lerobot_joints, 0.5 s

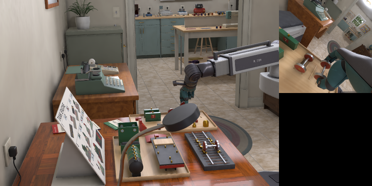R joints -5 83 57 -37 -93 104, 571 -78 70, 0 -1 -100, -13 -99 1, 50, tips 15 14 122, 23 79 123, 6 79 123, -8 29 65, -17 31 57. Torso joints 586. Base. Camera 1209 1696 659, -21 -94 -26, -97 23 -3
{"j1.pos": -5.4, "j2.pos": 83.1, "j3.pos": 56.8, "j4.pos": -37.0, "j5.pos": -92.7, "j6.pos": 103.9, "grip.pos": 54, "thumb_x.pos": 15.5, "thumb_y.pos": 13.6, "thumb_z.pos": 122.1, "index_x.pos": 23.4, "index_y.pos": 78.8, "index_z.pos": 122.8, "middle_x.pos": 5.9, "middle_y.pos": 78.7, "middle_z.pos": 122.7, "ring_x.pos": -7.7, "ring_y.pos": 28.5, "ring_z.pos": 65.4, "little_x.pos": -16.8, "little_y.pos": 30.8, "little_z.pos": 57.2, "t1.pos": 586.2, "forward.pos": 0.0, "left.pos": 0.0, "turn_left.pos": 0.0}

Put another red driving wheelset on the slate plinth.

{"j1.pos": -11.0, "j2.pos": 86.8, "j3.pos": 47.6, "j4.pos": -37.3, "j5.pos": -92.5, "j6.pos": 97.2, "grip.pos": 38, "thumb_x.pos": 15.5, "thumb_y.pos": 27.6, "thumb_z.pos": 120.1, "index_x.pos": 23.1, "index_y.pos": 70.6, "index_z.pos": 122.8, "middle_x.pos": 5.6, "middle_y.pos": 69.5, "middle_z.pos": 120.8, "ring_x.pos": -7.7, "ring_y.pos": 28.4, "ring_z.pos": 62.7, "little_x.pos": -16.7, "little_y.pos": 30.8, "little_z.pos": 56.3, "t1.pos": 586.3, "forward.pos": 0.1, "left.pos": 0.0, "turn_left.pos": 0.0}
